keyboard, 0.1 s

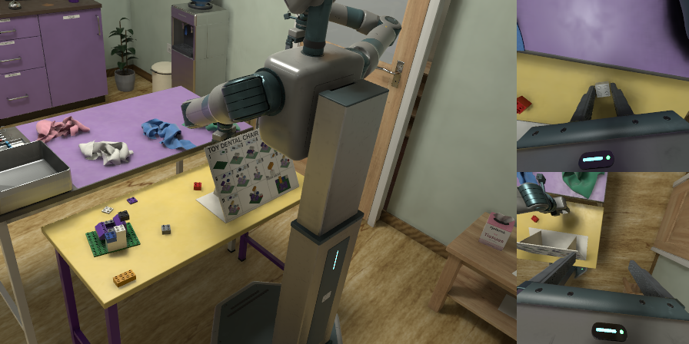R 231 669 1892, 0 100 0, 72 0 69, 128. L -59 1114 1805, 0 100 0, 47 0 88, 38. Base. Camera 1134, 5 54 84, 100 -9 0

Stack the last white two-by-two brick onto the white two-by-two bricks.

L> f1 x38
